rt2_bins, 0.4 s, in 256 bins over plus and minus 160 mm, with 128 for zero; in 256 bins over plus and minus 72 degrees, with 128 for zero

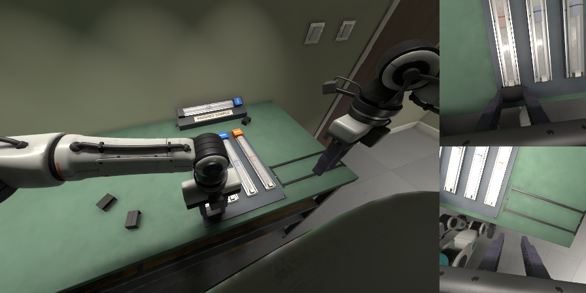R 259 -400 153, 0 0 -100, 8 -100 0, 38. L 318 -92 30, 0 0 -100, -9 -100 0, 43. Base. Head -24 46. Camera 143 -33 498, 63 -29 -72, -41 -91 0

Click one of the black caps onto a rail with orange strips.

0 128 128 128 128 128 128 179 143 126 128 128 125 128 189 128 128 128 128 128
